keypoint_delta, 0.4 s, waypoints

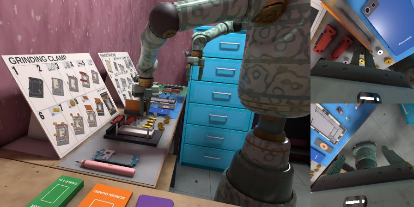R 236 160 1167, 0 100 0, 70 0 71, 110. L -29 280 854, 0 100 0, 94 0 35, 14. Base. Camera 310, 2 27 96, 100 -7 0

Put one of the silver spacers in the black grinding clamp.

R500500500 L467442429498500489503500510 B500500500
